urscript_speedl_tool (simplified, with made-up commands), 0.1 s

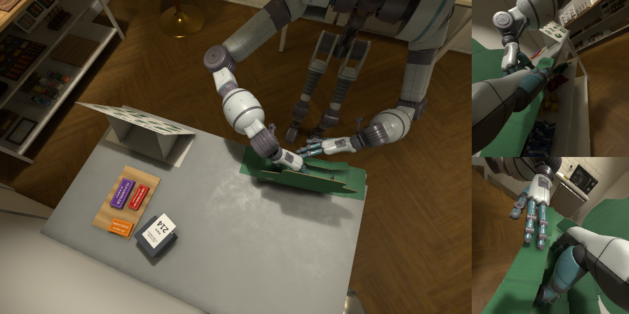R 188 1023 353, 1 100 -2, 93 -2 -36, 110, tips 19 -8 153, 30 122 155, 4 123 154. L 346 1056 427, -23 97 -7, 96 24 14, 36, tips 72 -128 92, 37 -177 119, 6 -193 122. Base. Camera 1893, -4 93 38, 100 5 0

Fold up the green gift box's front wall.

right: speedl(in_tool([0.000, 0.000, 0.000, 0.00, 0.00, 0.00]), a=5)
right: rq_move(27)
right: set_thumb([0.000, 0.000, 0.000])
right: set_index([0.000, 0.000, 0.000])
right: set_middle([0.000, 0.000, 0.000])
left: speedl(in_tool([0.000, 0.000, 0.000, 0.00, 0.00, 0.00]), a=5)
left: rq_move(209)
left: set_thumb([0.000, 0.000, 0.000])
left: set_index([0.000, 0.000, 0.000])
left: set_middle([0.005, 0.037, 0.023])
set_base([0.000, 0.000, 0.00])
